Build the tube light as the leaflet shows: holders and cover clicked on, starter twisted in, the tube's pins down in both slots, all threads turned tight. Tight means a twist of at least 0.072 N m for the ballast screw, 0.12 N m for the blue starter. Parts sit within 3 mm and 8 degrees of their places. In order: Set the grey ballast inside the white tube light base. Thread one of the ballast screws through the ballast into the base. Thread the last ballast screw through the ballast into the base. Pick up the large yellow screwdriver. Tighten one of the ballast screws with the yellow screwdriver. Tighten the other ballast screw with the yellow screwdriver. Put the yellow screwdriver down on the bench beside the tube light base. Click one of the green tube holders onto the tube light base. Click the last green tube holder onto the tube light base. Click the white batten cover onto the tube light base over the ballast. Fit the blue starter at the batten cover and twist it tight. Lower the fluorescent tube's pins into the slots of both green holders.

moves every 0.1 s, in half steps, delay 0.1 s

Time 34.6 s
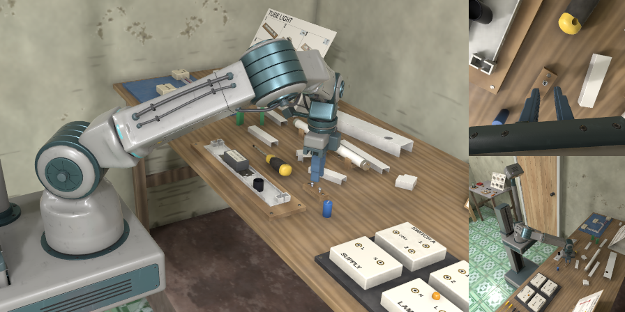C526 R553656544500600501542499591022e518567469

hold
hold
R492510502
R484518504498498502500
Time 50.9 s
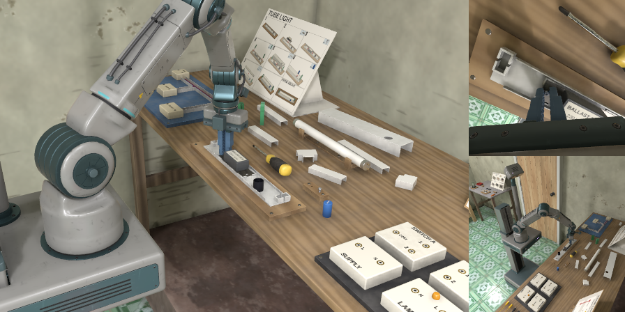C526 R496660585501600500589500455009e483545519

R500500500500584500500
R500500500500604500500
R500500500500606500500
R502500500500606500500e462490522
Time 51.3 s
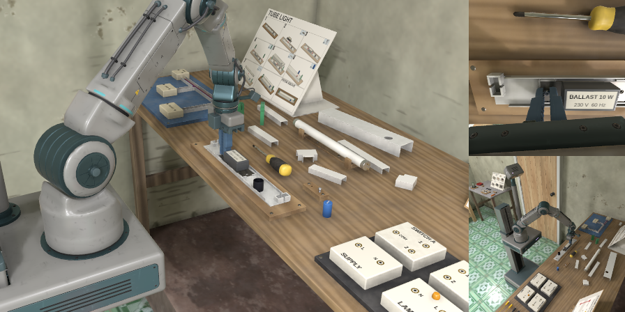C526 R496660585500600500547500412009e479544522

R502500500498606500500
R502500500498608500500
R502500500498608498500
R502500500500606498500
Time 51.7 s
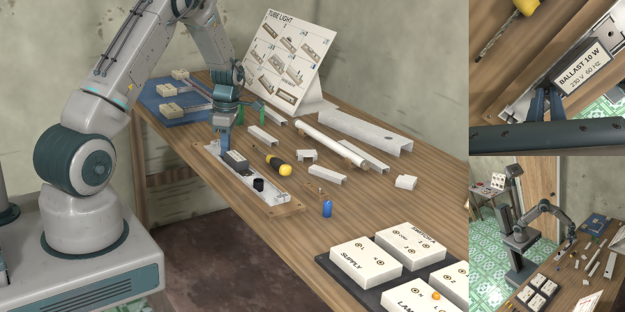C526 R496660585499600500470500405009e471542526

R500500498500606498500
R500500498500606500500
R500500498498606500500
R500500498498606500500
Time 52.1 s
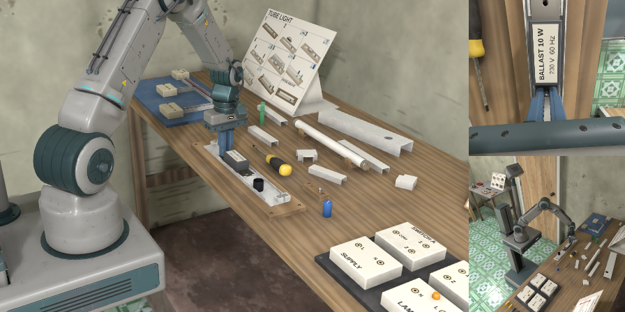C526 R496660585500600501411500454009e464542529

R500500498498606500500e460504522
R500500498500606500500
R500498498498606500500
R500498498498606500500
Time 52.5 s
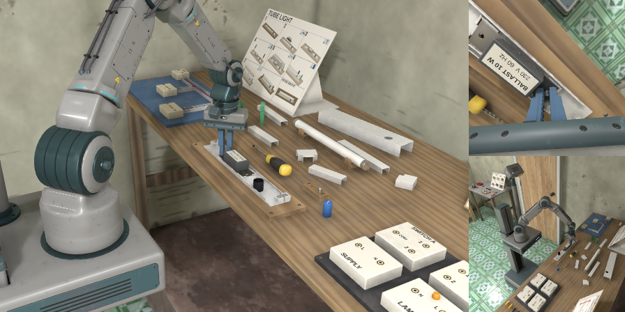C526 R496660585500600501405500531009e457542534

R500498498498606500500
R500498500500606498500
R500498500500606498500e460514522
R500498500500608500500
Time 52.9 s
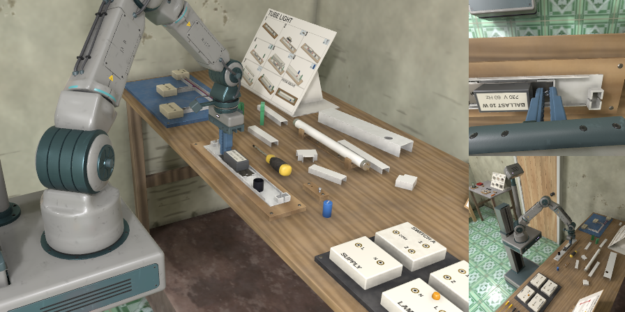C526 R496660585500600500456500590009e450544537

R500498500500608500500
R500498500500606500500
R500498500500606500500
R500498500500606500500
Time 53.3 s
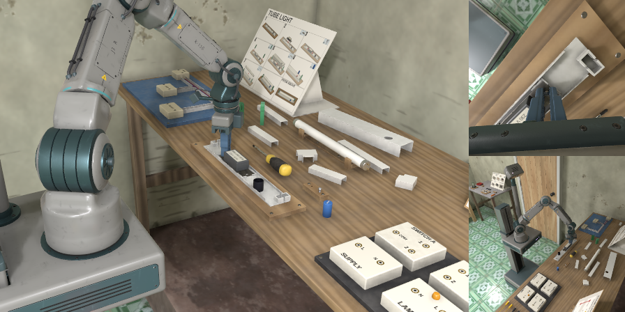C526 R496660585500600500533500594009e443547542

R500498500500606500500e462522522
R500498500500606500500
R500498500500606498500
R500498500500606498500
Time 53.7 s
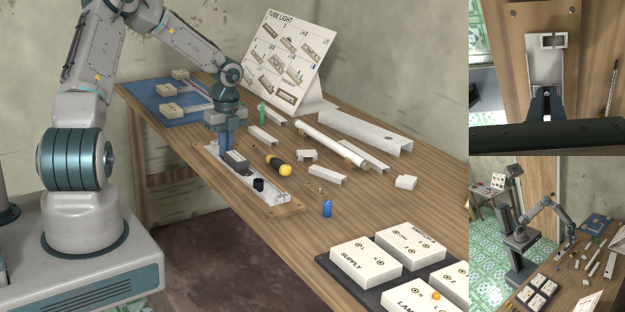C526 R496660585500600500591500542009e435552546

R500498500500606500500
R500498500500606500500
R500498502500600500500e470530518
R500498502500564500500
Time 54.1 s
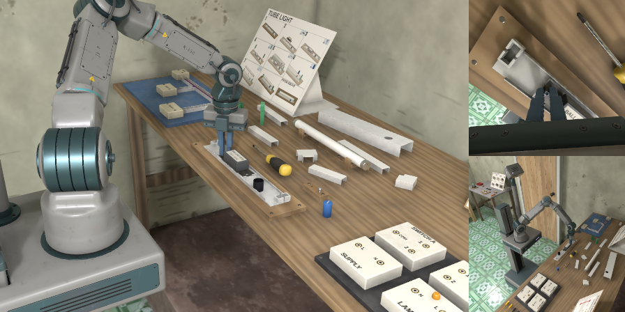C526 R496660585500600500594500466009e430557549

hold
hold
hold
R500500500500500500506
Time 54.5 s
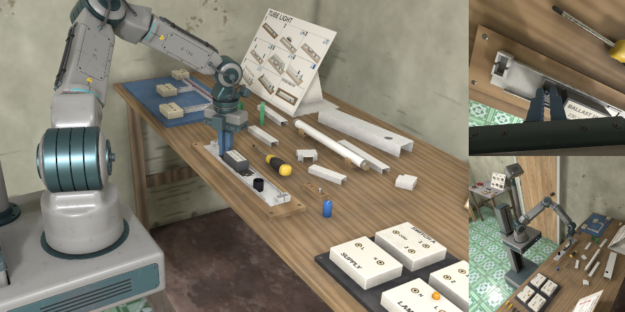C526 R496660585500600500586500449009e427560551

R500498500500492500500
R500498498500454500500
R502496498500414500500
R502494498500396500500
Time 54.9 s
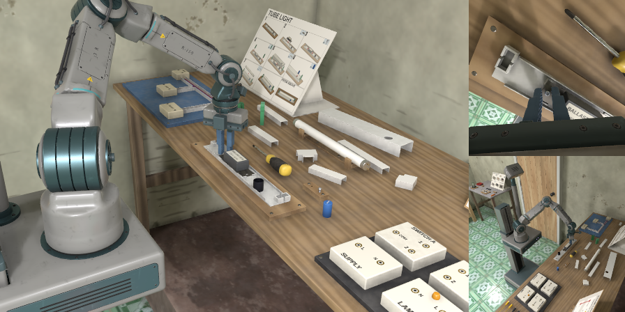C526 R495660585500600500595500469015e428558550

R500492500500394500500
R500494500500394500500e524474482
R500498500500394500500
R500500500500394500500
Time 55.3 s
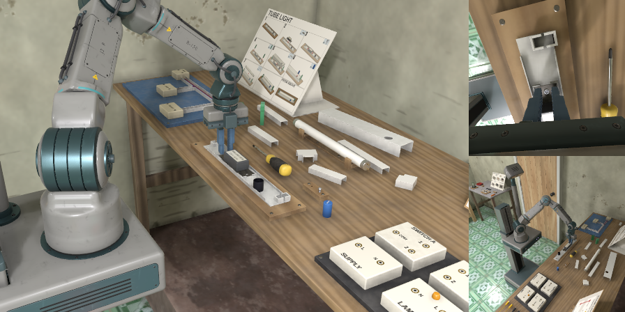C526 R496659585501600500589500546015e434552546

R500500500500392502500
R500500498500392502500
R500498500500394500500e528482480
R500498500500394500500
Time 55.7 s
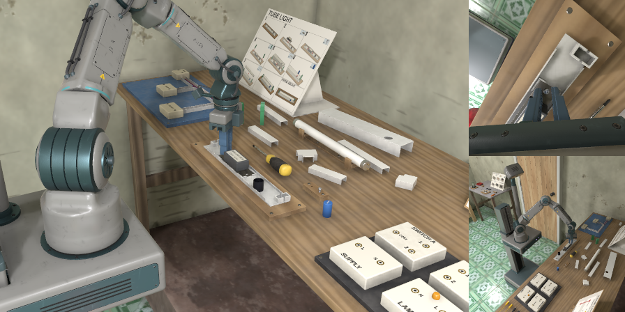C526 R496659585500600500529500596015e441547542

R500500500500394500500
R500500498500394502500
R500500498500394502500e530488482
R500500500500394500500
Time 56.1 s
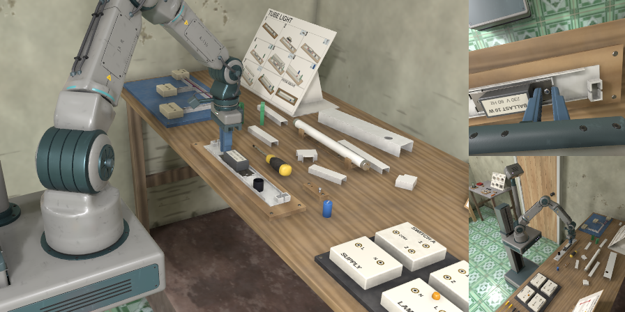C526 R496659585500600500453500588015e448544538

R500500502500394500500
R500498500500394500500
R500500498500394502500
R498500498500392502500
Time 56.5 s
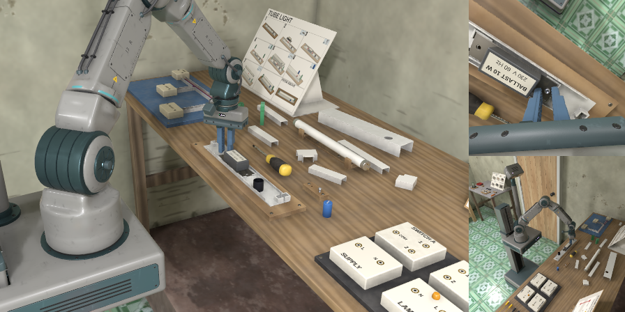C526 R496659585501600500404501528015e455542534

R500500500502392500500
R500498500502394500500e528496484
R500500500500394500500
R500500500500394500500
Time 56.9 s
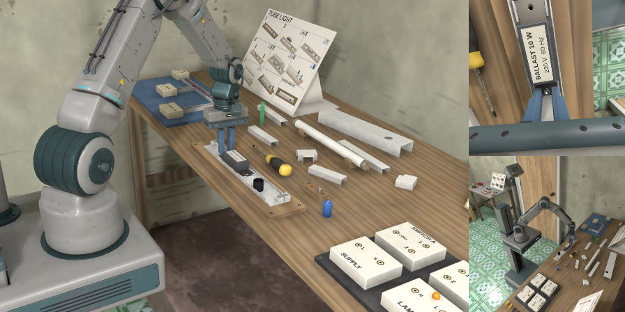C526 R496659585500600500413500451015e462541530

R502502500500394500500
R500500500500394500500
R498502500500394500500
R500502498500394502500
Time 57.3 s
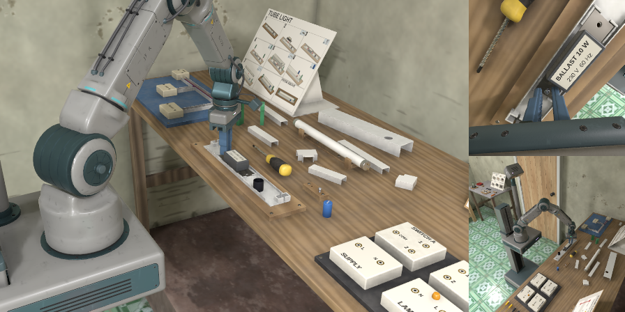C526 R496659585501600500474500403015e469541526

R502502498500394502500e530508484
R502502500502394500500
R498504500502394500500
R500504500500394500500
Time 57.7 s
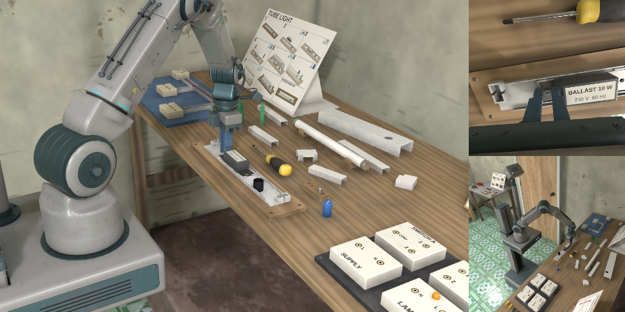C526 R496660585501600500550500414015e476543523

R500504500500400500500
R500502500500438500500
R500502498500478502500
R500500500
